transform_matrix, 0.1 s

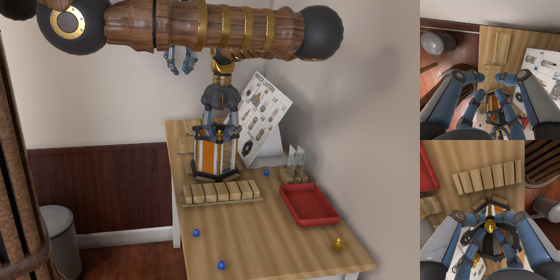R 576 -52 182, 0 0 -100, -12 99 0, 35, tips 0 -27 179, 27 0 179, 0 28 179, -27 0 179. L 678 347 301, 0 -1 -100, 92 40 0, 39, tips 0 29 179, 29 0 179, 0 -29 179, -29 0 178. Camera -122 -893 694, 55 71 -44, 80 -60 3
right matrix: -0.992 -0.125 0.000 0.576 -0.125 0.992 0.000 -0.052 0.000 0.000 -1.000 0.182; gripper: 0.035; thumb: 0.000 -0.027 0.179; index: 0.027 0.000 0.179; middle: 0.000 0.028 0.179; ring: -0.027 0.000 0.179
left matrix: -0.399 0.917 0.004 0.678 0.917 0.400 -0.006 0.347 -0.007 0.001 -1.000 0.301; gripper: 0.039; thumb: 0.000 0.029 0.179; index: 0.029 0.000 0.179; middle: 0.000 -0.029 0.179; ring: -0.029 0.000 0.178

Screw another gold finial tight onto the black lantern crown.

right matrix: -0.860 -0.510 -0.002 0.576 -0.510 0.860 -0.001 -0.052 0.002 0.000 -1.000 0.182; middle: 0.001 0.027 0.179
left matrix: -0.399 0.917 0.004 0.677 0.917 0.399 -0.005 0.347 -0.006 0.001 -1.000 0.300; thumb: 0.000 0.030 0.178; index: 0.030 -0.001 0.178; middle: -0.001 -0.029 0.178; ring: -0.030 0.000 0.178
